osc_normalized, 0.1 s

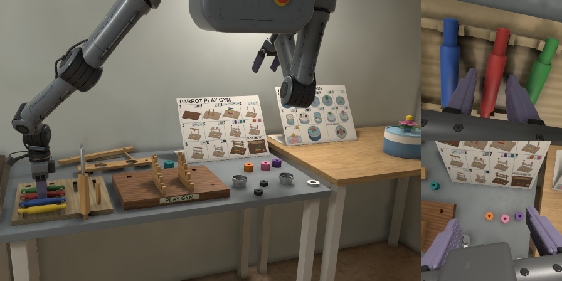R 408 -257 435, 47 17 -87, 34 -94 0, 94. L 260 597 36, 0 0 -100, 100 3 0, 42. Base. Camera -1145 481 615, 91 -30 -28, -31 -95 3

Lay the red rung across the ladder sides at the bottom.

[0.000, 0.000, 0.000, 0.000, 0.000, 0.000, -1.00, 0.000, 0.000, 0.000, 0.000, 0.000, 0.000, 0.91, 0.000, 0.000, 0.000]
